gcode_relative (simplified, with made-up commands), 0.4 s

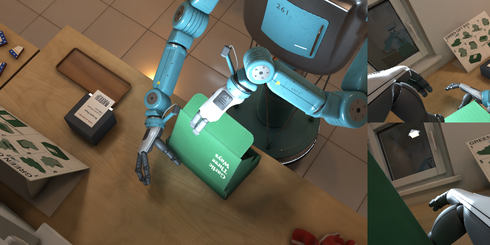R 692 -79 62, 36 84 -41, 93 -26 27, 96, tips 15 -12 123, 21 106 124, 4 106 126. L 564 -20 295, 8 -25 -97, -99 7 -9, 50, tips 15 -15 124, 21 -79 125, 4 -79 125. Base. Camera 992 265 1382, -32 -27 -91, -60 80 -2

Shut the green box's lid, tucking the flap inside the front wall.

T2 G91 G1 X5.6 Y-7.3 Z-10.1 A1.4 B0.4 C-1.1 S49.8
